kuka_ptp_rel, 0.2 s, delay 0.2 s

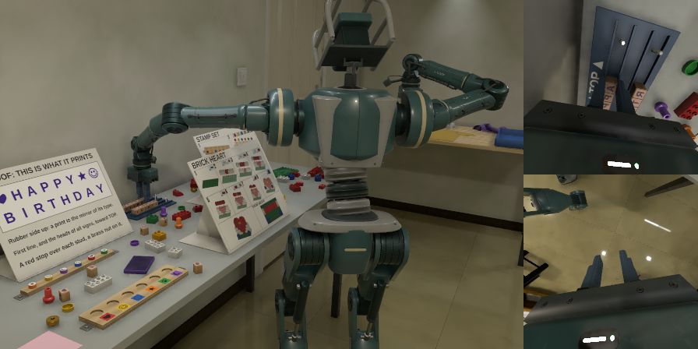R joints 127 71 -99 121 -66 106 -39, 338 -299 343, 1 0 -100, 100 2 1, 31. L joints 89 85 -121 60 -73 63 -61, 318 685 34, -1 0 -100, -52 -85 0, 19. Torso joints 373. Base. Camera -1485 371 633, 96 -7 -27, -6 -100 2

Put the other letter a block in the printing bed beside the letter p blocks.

L: PTP_REL {A1 -0.03, A2 -0.01, A3 -0.01, A4 -0.04, A5 0.06, A6 -0.03, A7 -0.03}
L: GRIP(31.0)
